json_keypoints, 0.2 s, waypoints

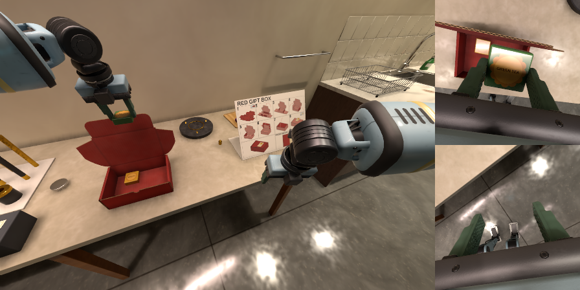R 442 -188 178, 24 0 -97, 0 -100 0, 70. L 593 312 325, 23 7 -97, 29 -96 0, 55. Base. Head 0 42. Camera 173 1 570, 74 0 -67, 0 -100 0
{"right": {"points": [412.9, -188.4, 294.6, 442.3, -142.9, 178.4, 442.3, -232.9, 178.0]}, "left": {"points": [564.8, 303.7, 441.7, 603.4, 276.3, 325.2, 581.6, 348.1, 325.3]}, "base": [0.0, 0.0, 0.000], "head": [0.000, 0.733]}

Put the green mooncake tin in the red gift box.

{"right": {"points": [412.6, -189.0, 293.5, 441.7, -143.5, 177.3, 441.7, -233.5, 176.9]}, "left": {"points": [562.9, 301.3, 384.8, 600.4, 276.6, 268.4, 580.7, 341.9, 268.2]}, "base": [0.0, 0.1, 0.000]}
